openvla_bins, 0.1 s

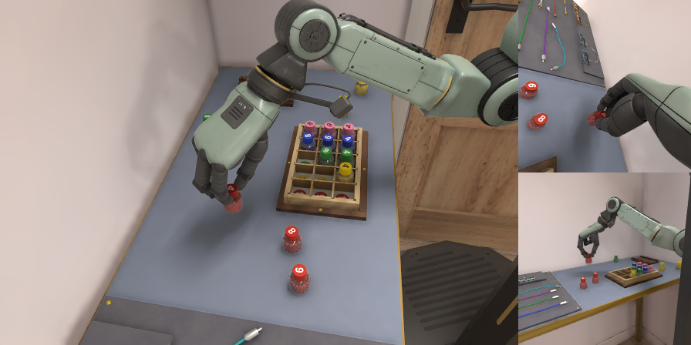R -45 23 623, -10 63 77, -77 45 -46, 13, tips 19 39 149, 31 72 150, 8 71 149, -14 51 68. Base. Camera 574, -8 -70 -71

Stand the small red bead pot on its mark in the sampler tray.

146 123 131 128 132 132 1 128 128 128 128 128 128 128 128 128 128 128 128 128 128 128
